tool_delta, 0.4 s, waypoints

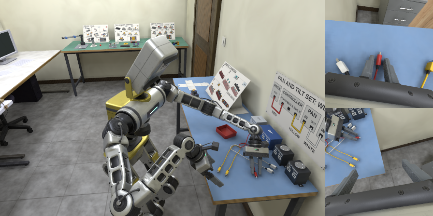R 202 653 589, 64 77 3, 5 0 -100, 110. L 451 810 728, -10 73 -68, -99 0 14, 24. Base. Camera 1627, -1 51 86, 100 2 0

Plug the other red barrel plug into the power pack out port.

L501500500500500500476
